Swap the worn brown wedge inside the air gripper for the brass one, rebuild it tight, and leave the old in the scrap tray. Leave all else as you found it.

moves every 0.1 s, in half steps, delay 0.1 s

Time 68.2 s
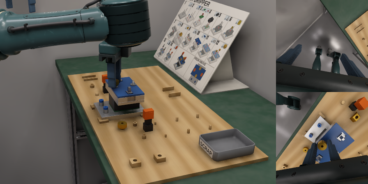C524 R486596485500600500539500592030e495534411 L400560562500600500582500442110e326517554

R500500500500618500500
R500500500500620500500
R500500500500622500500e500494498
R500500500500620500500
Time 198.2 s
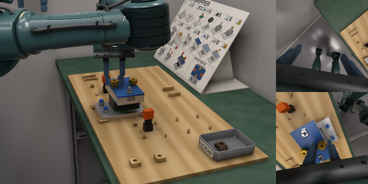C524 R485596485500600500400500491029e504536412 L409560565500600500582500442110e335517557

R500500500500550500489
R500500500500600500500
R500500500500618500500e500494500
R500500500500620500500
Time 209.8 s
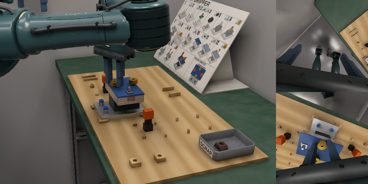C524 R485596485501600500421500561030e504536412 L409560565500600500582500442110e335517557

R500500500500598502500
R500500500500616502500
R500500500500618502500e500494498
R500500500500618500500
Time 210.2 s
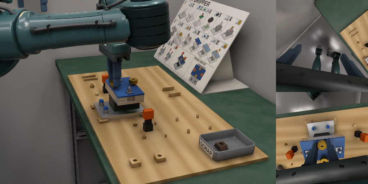C524 R485596485500600500467500594024e504536412 L409560565500600500582500442110e335517557

R500500500500620500500
R502500500500618500490
R502500500500620502500e500498498
R500500500500620502500
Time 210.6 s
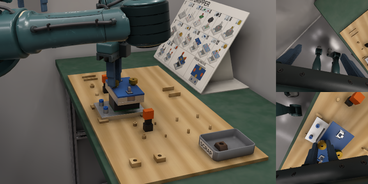C524 R485596485501600500551500586024e504535412 L409560565500600500582500442110e335517557

R500500500500620500500
R500500498500618500500e499492496
R500500498500618500500
R500500498500618500500
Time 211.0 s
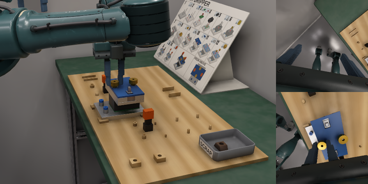C524 R486596485500600500599500514024e504534412 L410560565500600500582500442110e335516557

R500500498500618502500
R500500498500620502500e498494502
R500500498500620502500
R498500498500618502500
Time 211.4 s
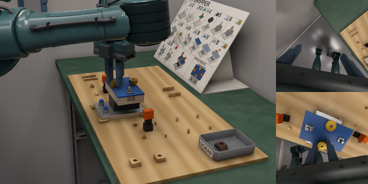C524 R486596485501600500574500432024e504534412 L409560565500600500582500442110e335516557

R498500498500618502500
R498500500500622502500e498492502
R502500500500622500500
R502500500500622500500
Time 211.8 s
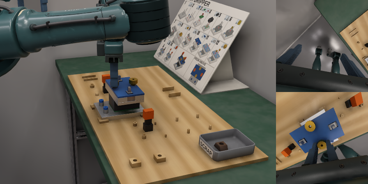C524 R485596485500600500496500400024e504533412 L409560565500600500582500442110e335517557

R500500500500614500500
R500500500500574500500
hold
hold
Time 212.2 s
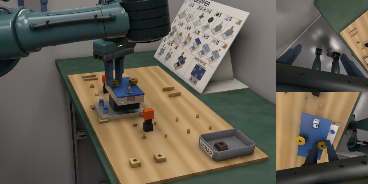C524 R485596485501600500430501429024e504533412 L410560565500600500582500442110e335517557

hold
R500500500500520500500
R500500500500534502500
R500500500500528502500
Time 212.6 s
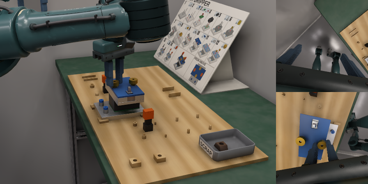C524 R485596485501600500425501433024e504533412 L409560565500600500582500442110e335517557

hold
hold
R500500498500502500510
R500500498500502500508
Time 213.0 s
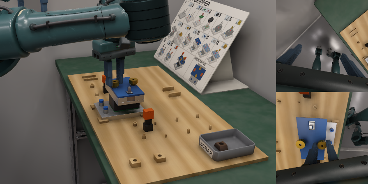C524 R485596485500600500418500442024e504533412 L410560565500600500582500442110e335517557

hold
hold
hold
hold
R500472502e498484498
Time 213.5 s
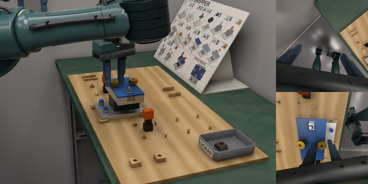C524 R485596485500600500418500443032e504533412 L409560565500600500582500442110e335517557

R500446502500496498500e496474499
R499448506500474498503
R496470513500450500500
R496492523500422500500
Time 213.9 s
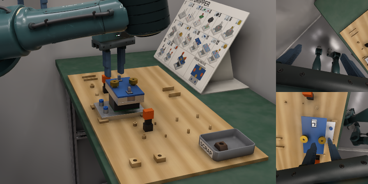C524 R485588486501600501423501437035e503529412 L409560565500600500582500442110e335517557

R493504528500402500500
R493512530500394500500
R493512530500394500500e500500535
R493512530500392498500e498498537
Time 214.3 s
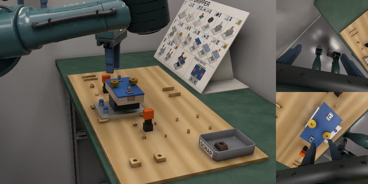C524 R484588491500600500478500402035e504530418 L409560565500600500582500442110e335517557

R493512532500390498500e500502533
R493514530500390500500e499506531
R493512530500392500500e499504529
R493512530502392500500
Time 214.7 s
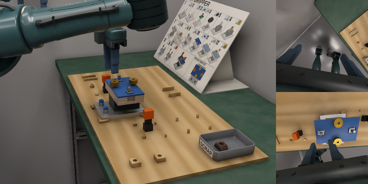C524 R483590497500600500555500417035e503530425 L409560565500600500582500442110e335517557

R493512532502392500500
R493512530500392500500
R493512530500392500500
R493512530500392500500e495504529
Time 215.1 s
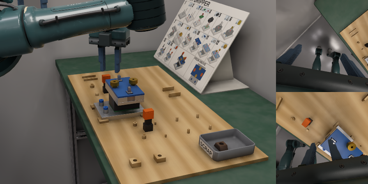C524 R481593504500600500598500481035e503532432 L410560565500600500582500442110e335516557

R493512530500394500500
R493512530502392500500
R493514530502392500500
R493512530500390500500
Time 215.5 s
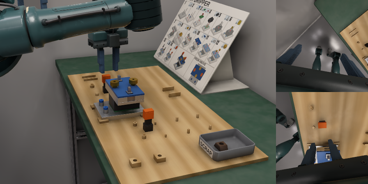C524 R479596510500600500582500557035e502534438 L409560565500600500582500442110e335517557

R493512530500390498500e491504530
R493512530502392500500
R493510530502396500500
R494510523500414500500
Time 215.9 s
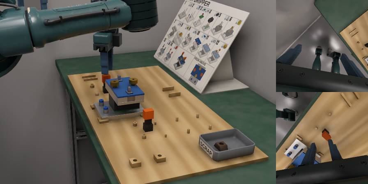C524 R478598517500600500515500599035e500536445 L409560565500600500582500442110e335517557

R495508519500436500500
R498504511500464500500
hold
hold
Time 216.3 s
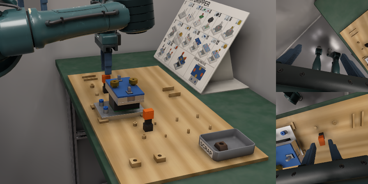C524 R477600521500600500467500594035e498538449 L409560565500600500582500442110e335517557

R500520498
R498540498500500500500
R498556498
R500560498
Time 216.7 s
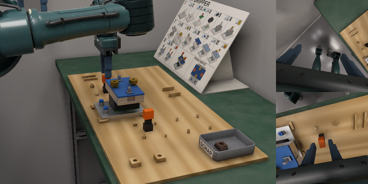C524 R477604521500600500466500594035e499540449 L409560565500600500582500442110e335517557

R500552500
R500540500
R500524500
R500512500
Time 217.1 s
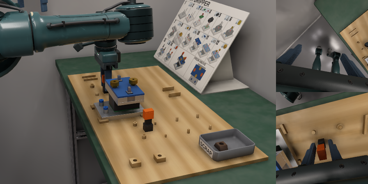C524 R477615521500600500466500594035e498545450 L410560565500600500582500442110e335517557

R500506500
hold
hold
R500500500500500500475
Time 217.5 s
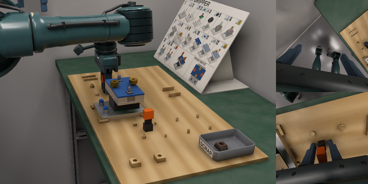C524 R477617521500600500466500594035e498546450 L409560565500600500582500442110e335517557

hold
hold
hold
hold
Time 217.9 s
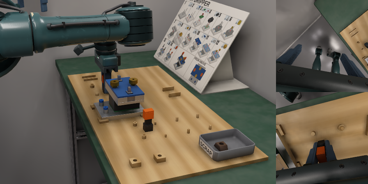C524 R477617521500600500466500594018e498546450 L409560565500600500582500442110e335517557

hold
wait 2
R500480500
R500460500e501476496
R500444500e501468496
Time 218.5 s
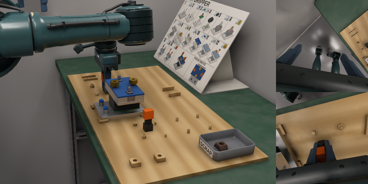C524 R477614521500600500466500594017e498545450 L410560565500600500582500442110e335517557

R500440500e500468498
R500448500
R500464500
R500482500
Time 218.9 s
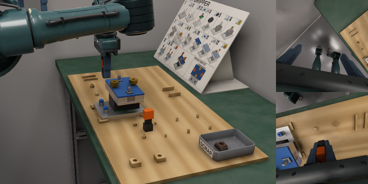C524 R476603521500600500466500594017e499539449 L409560565500600500582500442110e335517557

hold
R500498500
hold
R502498498
R511490484
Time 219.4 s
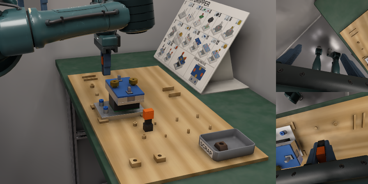C524 R476601521500600500466500594017e499538449 L409560565500600500582500442110e335517557

R523480468
R534470451
R540464440
R542462438
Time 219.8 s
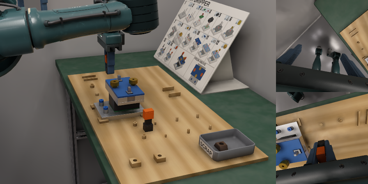C524 R481597514500600500466500594017e501537441 L410560565500600500582500442110e335517557

R540464440500500498500
R532472452
R523480466
R511490484
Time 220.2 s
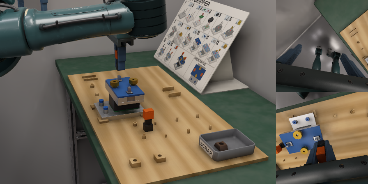C524 R489590502501600501466499594017e504535427 L410560565500600500582500442110e335517557

hold
R500500500
R500500500500502500500
hold
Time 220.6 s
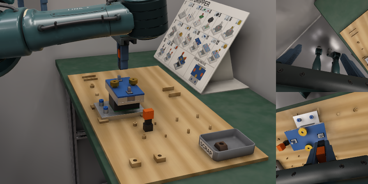C524 R491589500501600500466500594017e504535425 L409560565500600500582500442110e335517557

hold
R489512496
R481524493
R485528494
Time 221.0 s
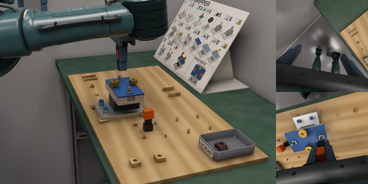C524 R489590499501600500467500594017e504535425 L409560565500600500582500442110e335517557

R493524497
R500516498
hold
hold
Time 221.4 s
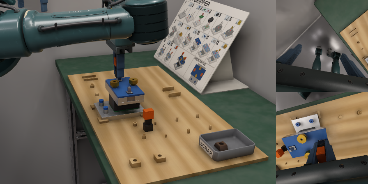C524 R488595499501600500467500594017e504537425 L410560565500600500582500442110e335517557

hold
R500508500
R500516500
R500518500e500498500
R500514500
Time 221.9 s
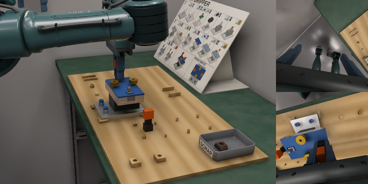C524 R488597499501600501467500594017e504538425 L410560565500600500582500442110e335517557

R500518500
R500522500
R500522500
hold
hold
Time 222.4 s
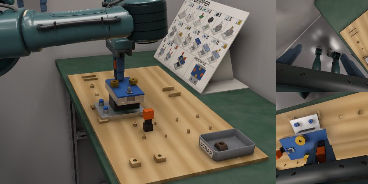C524 R488597499501600501467500594017e504537425 L409560564500600500582500442110e335516557

R500514500
R500508500
R500500500
R500496500
R500494500
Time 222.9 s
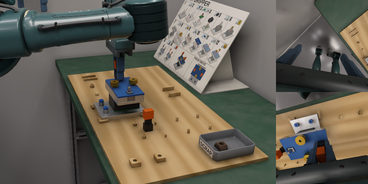C524 R488597499501600500467500594017e504537425 L409560565500600500582500442110e335517557

hold
hold
R500496500500500500517
hold
hold
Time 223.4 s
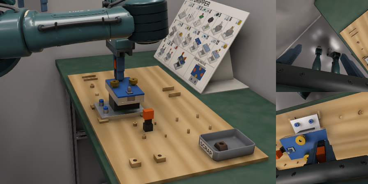C524 R488597499500600500467500594020e504537425 L410560565500600500582500442110e335516557

hold
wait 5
R500502500
hold
hold
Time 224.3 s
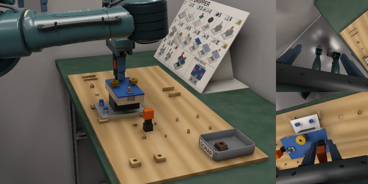C524 R488596499501600500467500594034e504537425 L409560565500600500582500442110e335517557

hold
R500468500
R500434500
R502418498
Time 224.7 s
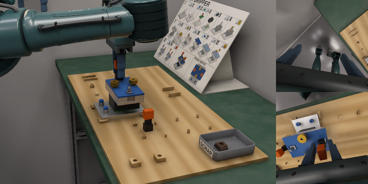C524 R488592499500600501467500594034e504536425 L410560565500600500582500442110e335517557

R504428489
R519458466
R531498442
R541526422
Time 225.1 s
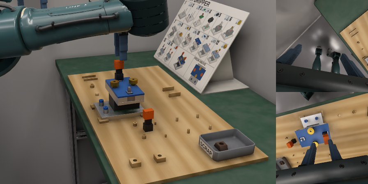C524 R490580494500600501467500594034e504532421 L409560565500600499582500442110e335517557

R546538413
R547544409
R547544409
R547544409
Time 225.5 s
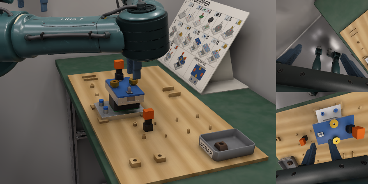C524 R500588475500600501467499594034e503538402 L409560565500600499582500442110e335517557

R542544416
R532546438
R518544464
R508528486
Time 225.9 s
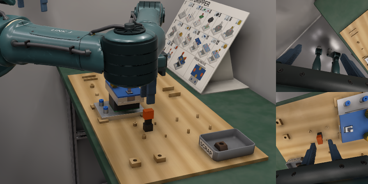C524 R508598459500600501467499594034e497543385 L409560565500600500582500442110e335517557

hold
R500500500
hold
R500504500
R498520500
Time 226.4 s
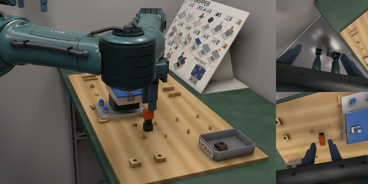C524 R509600458500600501467500594034e497544383 L409560565500600500582500442110e335517557

R498538500
R498554502500498500500
R500560502
R500552500
